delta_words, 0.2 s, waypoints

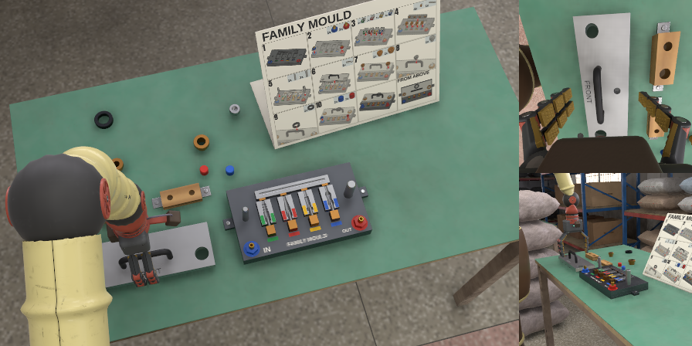R -236 1374 430, -1 100 -1, -20 1 98, 122. Base. Camera 1433, 1 91 41, 100 -1 0

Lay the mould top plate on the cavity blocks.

R down 23 away 1 tipaway 0
